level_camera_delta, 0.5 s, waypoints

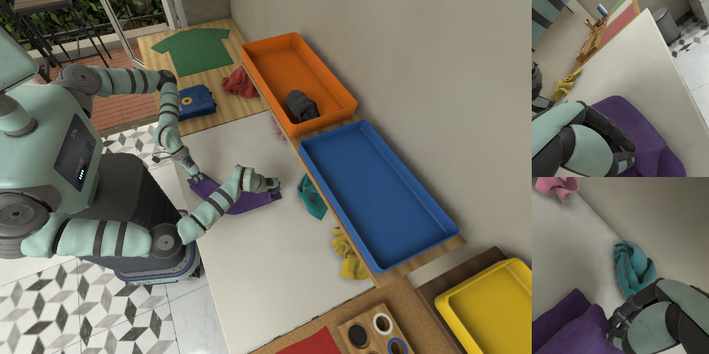R 27 856 438, 1 100 1, 95 -1 33, 0, tips 14 37 102, 18 48 105, 4 46 104. L -267 856 489, 2 100 -1, -79 2 62, 0, tips 13 -36 103, 19 -46 105, 4 -46 104. Base. Camera 1696, 1 86 51, 100 -1 0

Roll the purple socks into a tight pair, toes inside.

R504526518500502500500t501512495i499488495m500497499 L502526518t502487494i498509496m500504498 B500500500
